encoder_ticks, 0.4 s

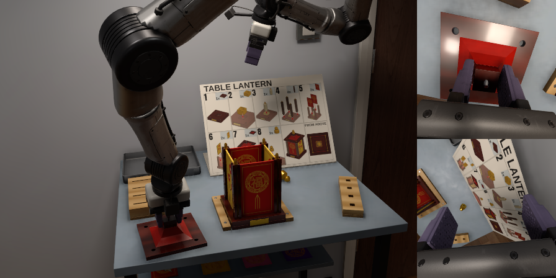R joints 11 44 -33 138 -151 102 32, 364 -240 369, 34 -3 -94, 32 -94 14, 94. L joints 55 32 -126 77 33 -20 -131, 416 216 55, 22 -23 -95, -71 -70 0, 36. Torso joints 621. Base. Camera -89 939 593, 43 -82 -36, -89 -44 -6
2169,2549,1676,3617,328,3208,2408,94,2678,2413,610,2926,2423,1819,562,36,621,0,0,2048

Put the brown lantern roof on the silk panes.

2168,2549,1675,3617,328,3208,2408,94,2686,2421,610,2943,2422,1810,563,1,621,0,0,2048
